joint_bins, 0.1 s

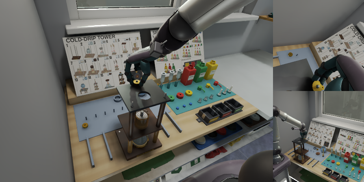R joints 7 9 -1 119 49 34 -82, 470 35 1086, 0 -1 -100, 80 60 0, 16, tips 14 30 124, 24 61 125, 6 63 124, -10 43 56, -22 42 51. Torso joints 748. Base. Camera 93 226 1383, 69 -36 -63, -41 -91 6

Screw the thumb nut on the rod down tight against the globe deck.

130 130 128 126 128 133 122 47 127 123 129 128 130 128 128 131 128 128 128 128 128 128 128 128 128 128 128
